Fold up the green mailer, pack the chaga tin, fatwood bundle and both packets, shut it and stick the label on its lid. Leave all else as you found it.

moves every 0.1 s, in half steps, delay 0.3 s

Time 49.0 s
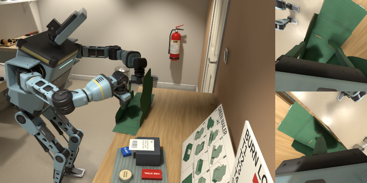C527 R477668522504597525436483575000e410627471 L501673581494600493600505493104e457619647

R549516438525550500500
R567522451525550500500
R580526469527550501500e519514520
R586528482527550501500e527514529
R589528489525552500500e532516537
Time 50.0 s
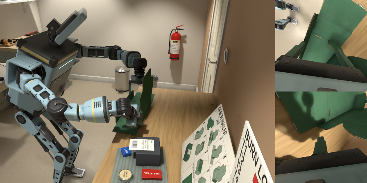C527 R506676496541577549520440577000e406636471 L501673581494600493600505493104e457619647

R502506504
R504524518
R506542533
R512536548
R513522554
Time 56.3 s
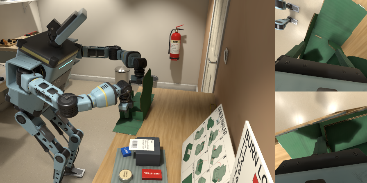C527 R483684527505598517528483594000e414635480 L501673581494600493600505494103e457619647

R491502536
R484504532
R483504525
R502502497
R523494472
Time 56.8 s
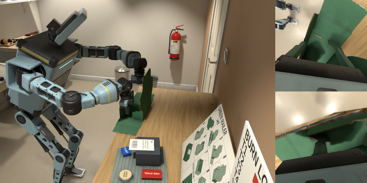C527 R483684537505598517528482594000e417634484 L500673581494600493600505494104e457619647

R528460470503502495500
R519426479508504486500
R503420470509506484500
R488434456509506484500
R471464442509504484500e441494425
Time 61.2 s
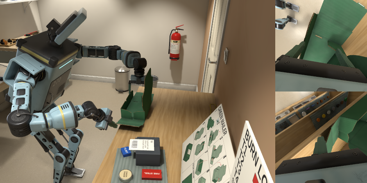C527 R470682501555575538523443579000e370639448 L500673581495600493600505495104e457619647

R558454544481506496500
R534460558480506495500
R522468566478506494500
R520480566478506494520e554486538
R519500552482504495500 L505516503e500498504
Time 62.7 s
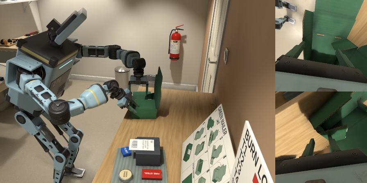C527 R498671527567574510526465590045e405639470 L501673581499600493600501494103e457618648

R501588503458500522494e538500547
R501600498458502525500 L507518499500502500500
R512508500499500502500 L510508499499500502500
R510510499512498500505
hold
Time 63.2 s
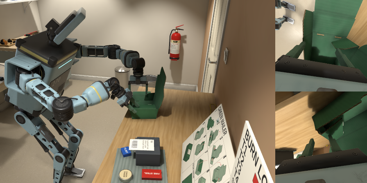C527 R499671526566575493527485595046e410637475 L501673581500600493600499494102e457618648

R501512503
L502508504
R500512500497500505500
R500514500
R501518505504488505500
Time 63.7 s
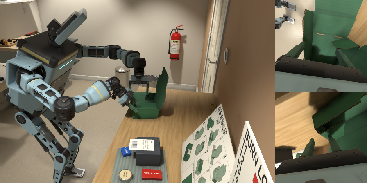C527 R500670527567574493527484595047e410637475 L502673581499600492600500495102e457618648

R505522512512478507500
R504526516516472509500
R506528522517470510500e491502492 L500506500503500499460
R506530522517470510500 L495492497503498495460
R504530521516472509500 L489478491502496488460
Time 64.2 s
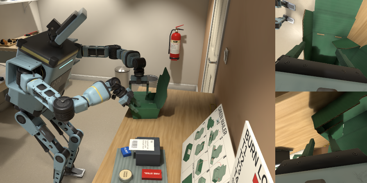C527 R501671527566575501520481596046e409637474 L502673581500600492600500495102e457617648

R500526512509482508500 L478480485504496484460
L464492477504496484472
R499522502498498503497 L459502475504494484500
L459506475504494484500
L459506475506494485500
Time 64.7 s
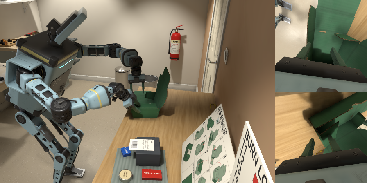C527 R502672532559576528499466594048e407637472 L499669579508600495600492497060e457614650

L461504476506494485500
L475502483
L491502495
L500504500500500500500
hold
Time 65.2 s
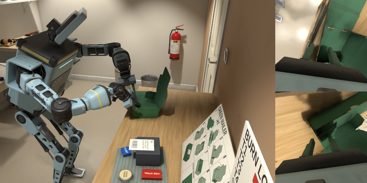C527 R502673532559575529498466594045e407638472 L488670572524597501597476502046e457613647

L503504499500500500480
L511522501501500503500e500504500
L518542505501500507500
L520552505501500507500
L520550505499500506500
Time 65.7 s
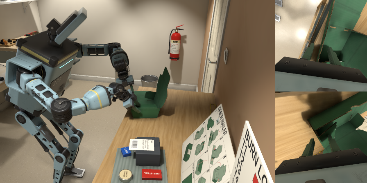C527 R502673532559575529498466594045e407638472 L486670572525597501597475502046e457613647

L514534503
hold
hold
L500500500500500500474
hold
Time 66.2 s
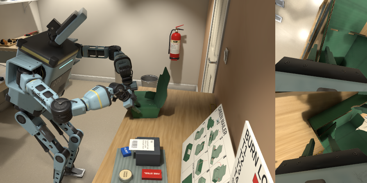C527 R502673532559576529498466594045e407638472 L491681573520598501598480502026e457619646

hold
hold
hold
hold
R498514499
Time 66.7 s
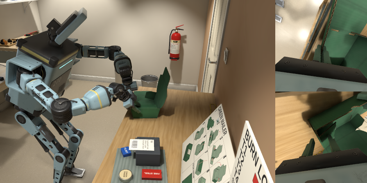C527 R502673532559576529498466594045e407638472 L491681573520598501598480502004e457619646

hold
hold
hold
hold
L498502499
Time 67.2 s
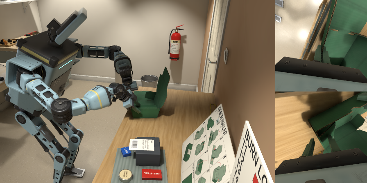C527 R502673532559576529498466594045e407638472 L491681573521598501598479502002e457619646

hold
hold
R499512502498506503500 L496502500500506504500
R501514503499510502500 L493500501501510507500
R502514504497512501500 L488500500500512509500
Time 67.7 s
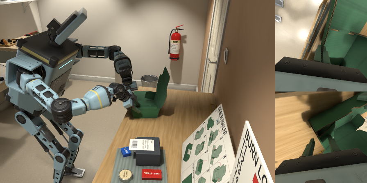C527 R502673532559576528498466594045e407638472 L491681573521598501598479502002e457619646

R503512502496512502500 L488500500501514510500
R504512500499510502500 L488500500500514512500
R504510498499510502500 L490500501500514512500
R503508495497512501500 L490500501501514510500
R505508491497512501500 L489500503501514510500
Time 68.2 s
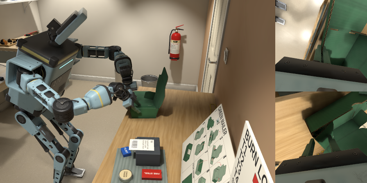C527 R503674533560576523506467594045e408639474 L489681573516599500599484495003e457619647

R504508489499510502500 L489502503502514508500
R505506487499510502500 L490502501502514508500
R505506487498512499500 L492500502502514508500
R502508488498512499500 L492500502502512508500
R501508489 L495502501502510508500
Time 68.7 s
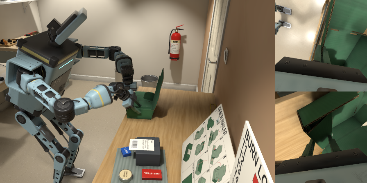C527 R503675532562577517515467593045e409639475 L487681574509600499598491485003e457620647

hold
hold
hold
R509522496484496504500
R515540497471492506503e527486529
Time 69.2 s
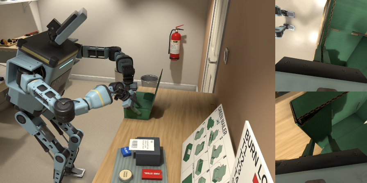C527 R504675531563576514520467592045e409640476 L486681574505600499598495480002e457620647

R512552495463496509500e528490536
R503562490459500511494e527500541 L497500501
R498566483458502513500
R497570477459502516490
R495572472462502518490
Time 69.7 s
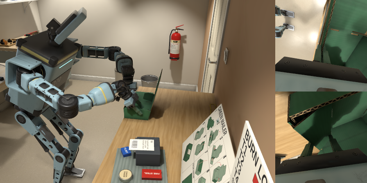C527 R506677532562578501517485597050e413637480 L486681574505600499598495480003e457620647

R495570468465502517490
R495568465472502516490
R494566462479504516490
R494566462
R495568460
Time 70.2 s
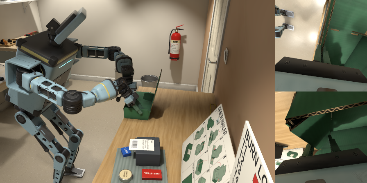C527 R506678531561578485516507598045e418634486 L486681574506600499598494480003e457620647

R495568460479504516500
hold
hold
hold
R493558464495504513500
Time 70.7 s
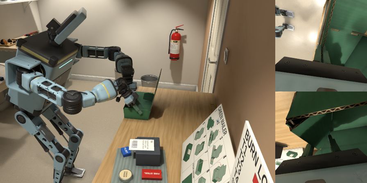C527 R506678531561578486516506599045e418635485 L486681574506600499598494480003e457620646

R493546468507504511500
R493534473516504509500
R495522481522504506500e483508477 L500500504502502504535
R495512488524504502500 L499500506
R497502498527502501503 L498494503502502501531
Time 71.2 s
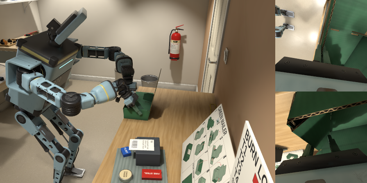C527 R505678530561579491516498599043e416636483 L486681573505600499598494479003e457620646

R497492505531500499500 L497468501e501476503
R498484508529500498500 L502440501499500502540e501462503
R497484505517500498500 L514434508501496503540
R498494503505500499500 L531446518502492504540
L549474528501490505540
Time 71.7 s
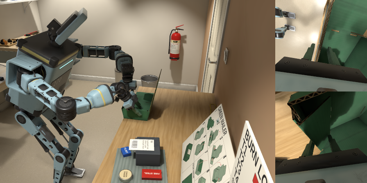C527 R505677530562578511518473594046e411638477 L485676574505600500597496478048e457618647

L562498533500490504500
L567510536500490504500
L562510533500490504500
L536508521501494503500
hold
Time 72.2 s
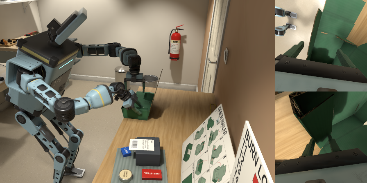C527 R505675531563577515518468593045e410639475 L497667581500600500599500486110e457613647

hold
hold
hold
hold
R498504499
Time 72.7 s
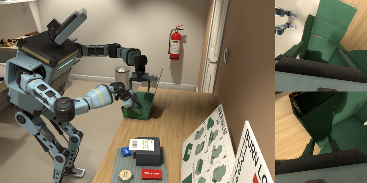C527 R505675530563577515518468593045e410639475 L503668584498600501599502490110e457614645

R497504498
hold
R498504499
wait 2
L502504504500500504500
L504508505501502507500
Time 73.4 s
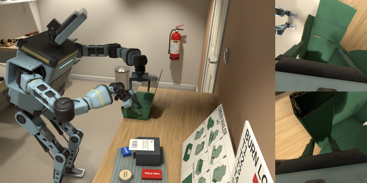C527 R504675530563576515518467593045e409639475 L503668584499600501599501490110e457614646

L506512506501504510500
L503512506501504510500
L497510505
L491512504
L486514504500500500500
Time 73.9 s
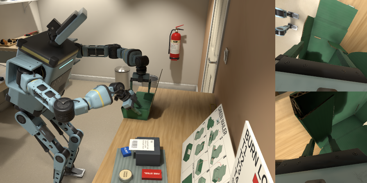C527 R504675530563576515518467593045e409639475 L504670585494600501599507488110e457615643

L486514504
L492512502500500500500
hold
hold
hold
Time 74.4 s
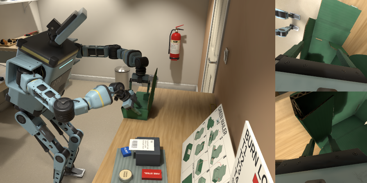C527 R504675530563577515518468593045e409639475 L502671586493600501599507487110e457616646

L495506501
L492508502500500500500
L495512501500498496500e499496513
L497514501499498490500
L500512500499500493500
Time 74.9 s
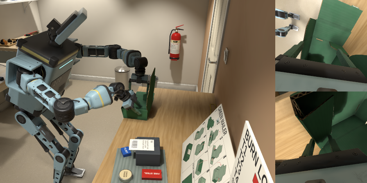C527 R504675530563577515518468593045e409639475 L501672586494600501599506487110e457616647

L500512500501500498493
L504512500
L510512499499500502486
L514512499499500502500
L514514499
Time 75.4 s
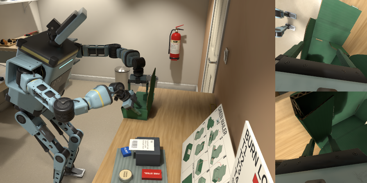C527 R504675530563577515518468593045e409639475 L501673586499600501599501488104e457616650

L512512500
L504512500500500500500
hold
L502510501
L502508501501500503509
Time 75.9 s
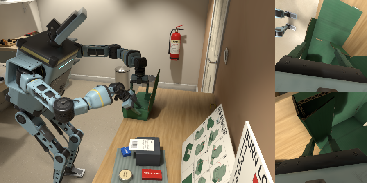C527 R504675530563577515518468593045e409639475 L503673586498600500599502487095e457616647

L503496502500504500500
L506486501500506500515
L513488498501504503500
L519490495501502505500
L514498496502500508500
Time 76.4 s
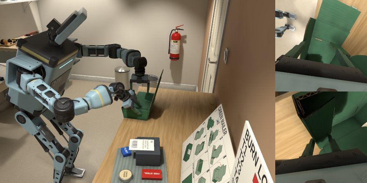C527 R504675530563577515518468593045e409639475 L503672586499600500599501485109e457615648

L504504498501500510500
L496510500500500509500
L492510502501500505500
L486514504501500505500
L485516505502500508500
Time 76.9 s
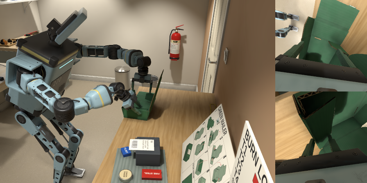C527 R504675530563577515518468593045e409639475 L506670586493600501598508484110e457615641

L486516504501500510500
L492518502
L495522501499500497500
L497526501498500487500
L496524502
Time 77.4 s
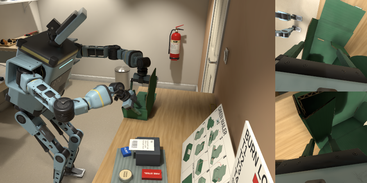C527 R504675530563577515518468593045e409639475 L503672586488599502598512485109e457616642

L499518502502502501493
L502520501
L506520501501500503487
L511520501
L512520502
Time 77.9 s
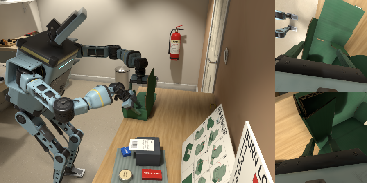C527 R504675530563577515518468593045e409639475 L503673586495600501599505484103e457617646

L511520501500500500500
L508522502
hold
hold
R506516501489510503500
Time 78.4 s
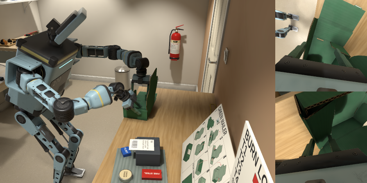C527 R504675530563577515518468593045e409639475 L504673586494600501599507484095e457617644

R508530502477518503503
R506536501468512505500
R504536498466504508500
R503522495477502508500
R504510498
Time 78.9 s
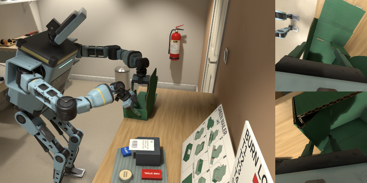C527 R504679531562578501525479594048e412639479 L504673586494600501599506484095e457617644

R504504498497500501500
hold
hold
hold
R503510495486500504494
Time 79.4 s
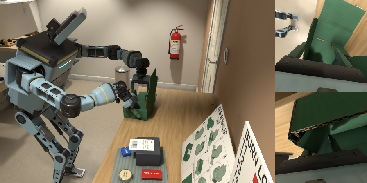C527 R504683530559580489527493596048e415639484 L504673586494600501599506484094e457617644

R500516491474500508484
R500514491474500508500
R500508488478500506487e513484514
R500504488486500504500
R500502491495500501490
R500502491497500501490
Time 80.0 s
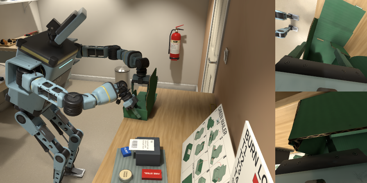C527 R504684529556580478527508596033e418638488 L504673586494600501599507484094e457617644

R502504492
hold
hold
R503504495497502501494
hold
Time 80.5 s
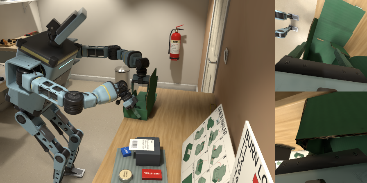C527 R503684527555580475526513596017e418636487 L504673586494600501599506484094e457617644

hold
hold
hold
hold
hold
